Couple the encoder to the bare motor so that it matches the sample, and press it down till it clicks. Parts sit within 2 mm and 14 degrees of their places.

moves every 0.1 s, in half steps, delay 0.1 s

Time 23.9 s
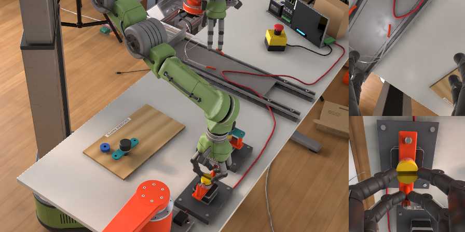C542 R545773491500600500414500551025t518480646i518521646m482509642r482490643e492696547 L549743627500600500511500401126t518574647i518426647m482426647r482574647e483695665

R503498502498514499500t500503499i501496499m500508502r500495502
Rt500503499i501497499r500497500
R499500502t500502499i501497499m500504501r500498500
R498504503i501497499m500503501r500498500
R498506503t500504499i501494498m500499500r500502500
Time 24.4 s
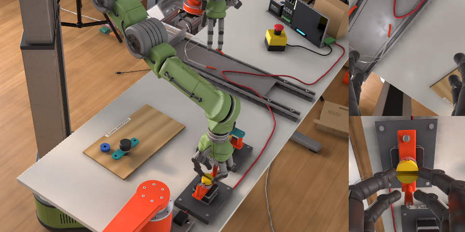C542 R545773491500600499418500557027t518480647i518522646m482518645r482483645e493696547 L549743627500600500511500401126t518574647i518426647m482426647r482574647e483695665

R498506503t500508498i501489497m500493498r500507498
Rt500510497i501485495m500489496r500511496
R497500500t500509497i501487496m500492497r500507497
Rt500506498i501490497m500500501r500499500
Rt500504498i501493498m500504501r500495502
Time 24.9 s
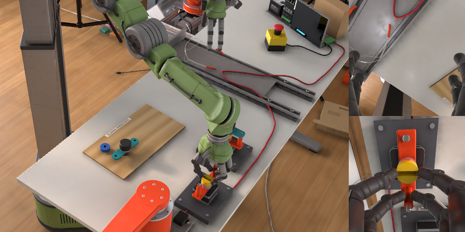C542 R545774491500600499417500556025t518481646i518522646m482512643r482491642e493696546 L549743627500600500511500401126t518574647i518426647m482426647r482574647e483695665

Rt500503499i501495499m500506502r500493503
Rt500502500i501497500m500502501r500499501
Rt500501500i500499500m500497499r500504498
Rt500499500i500501500m500497499r500504498
Rm500499499r500501499
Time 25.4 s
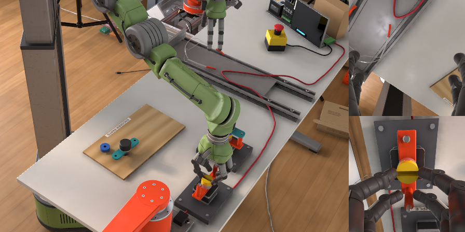C542 R545774491500600499418500557027t518480647i518523647m482515645r482487644e493696546 L549743627500600500511500401126t518574647i518426647m482426647r482574647e483695665

Rt500498500i500502500m500502500r500498500
Rt500497500i500503500m500503500r500497500
Rt500493500i500507500m500510501r500489502
Rm500511502r500487503
Rt500497500i500502500m500509502r500489503
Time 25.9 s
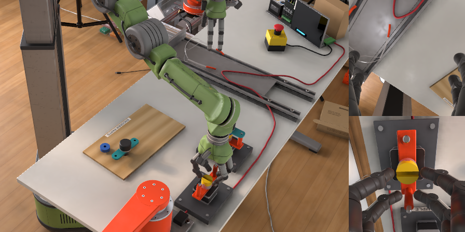C542 R545775491500600500418500557038t518474647i518528647m482520645r482482644e493696546 L549743627500600500511500401126t518574647i518426647m482426647r482574647e483695665

Ri500499500m500506501r500493502
Rr500496501
hold
hold
Rr500499500
hold
R498496503
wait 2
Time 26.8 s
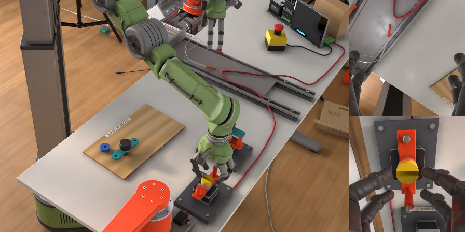C542 R546774491500600499418500557040t518472647i518528647m482528646r482472647e493696546 L549743627500600500511500401126t518574647i518426647m482426647r482574647e483695665

hold
R498468503
R491442506500502500500
R459440520500510500500
R423458536502518501500
R400476547502522501500
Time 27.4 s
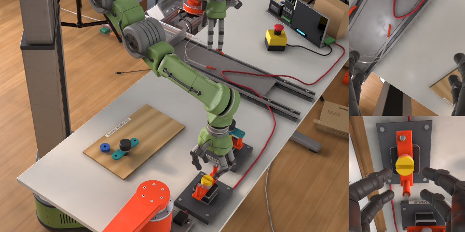C542 R541765494500600499420501560040t518472647i518528647m482528646r482472647e485700553 L549743627500600500511500401126t518574647i518426647m482426647r482574647e483695665

R394490550502524501500
R391502550502524501500
R392508549502524501500
R395512548502522501500
R394514550502522501500
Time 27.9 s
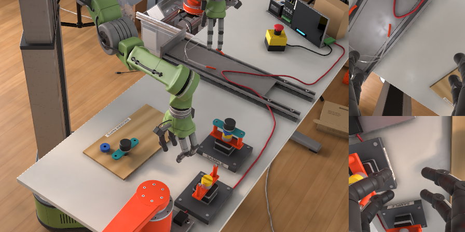C542 R517764505501600499433501574040t518472647i518528647m482528646r482472647e469708566 L549743627500600500511500401126t518574647i518426647m482426647r482574647e483695665

R394516550502522501500
R394518550500524503500
R394520550502524504500
R394522550503524502500
R397526549502522501500
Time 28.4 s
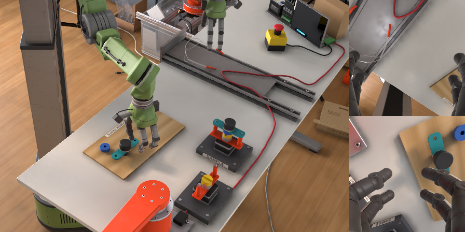C542 R491768517501600500449501586040t518472647i518528647m482528646r482472647e454713585 L549743627500600500511500401126t518574647i518426647m482426647r482574647e483695664

R398528548499522502500
R398534548500524503500
R404538545500522503500
R425542537502518501500
R448538525499514502500
